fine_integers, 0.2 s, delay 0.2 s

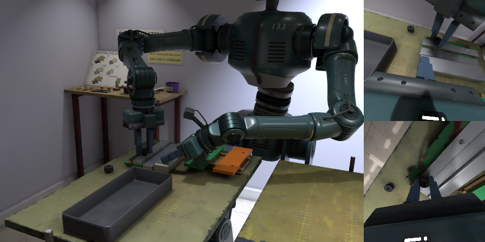R 508 -181 922, 0 0 -100, -91 42 0, 23. L 522 -94 919, 18 -83 -52, -98 -20 -2, 0. Base. Camera 1254 423 1271, -81 -52 -26, -54 84 1
50830,-18148,92206,16910,-26475,83,2300,52231,-9378,91858,17885,-14694,10160,0,0,0,0

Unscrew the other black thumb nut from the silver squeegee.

51122,-18100,92013,27192,-15708,24,0,52007,-9034,89314,18286,-14934,9568,0,-19,-20,2
